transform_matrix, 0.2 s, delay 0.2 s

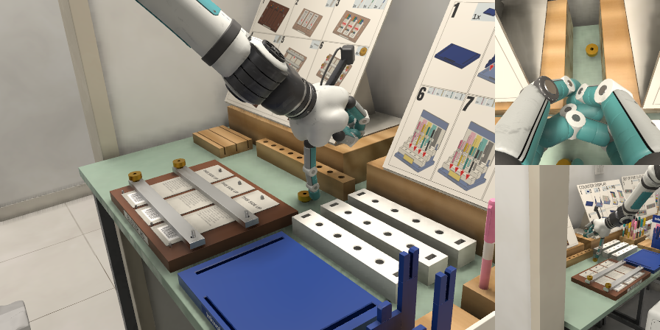R 736 -250 103, 79 8 -61, -50 -50 -71, 82, tips 0 -7 146, -5 2 134, -12 -18 91, -69 95 129, 14 7 116. Base. Camera 205 -822 392, 45 81 -39, 85 -52 -9
matrix: 0.357 -0.495 0.792 0.736 -0.864 -0.498 0.078 -0.250 0.356 -0.712 -0.605 0.103; gripper: 0.082; thumb: 0.000 -0.007 0.146; index: -0.005 0.002 0.134; middle: -0.012 -0.018 0.091; ring: -0.069 0.095 0.129; little: 0.014 0.007 0.116
base: 0.000 0.000 0.000

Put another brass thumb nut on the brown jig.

matrix: 0.357 -0.494 0.793 0.743 -0.831 -0.555 0.028 -0.253 0.426 -0.669 -0.609 0.130; gripper: 0.078; thumb: 0.000 -0.003 0.143; index: -0.008 0.002 0.132; middle: -0.012 -0.017 0.093; ring: -0.069 0.095 0.130; little: 0.016 0.005 0.113
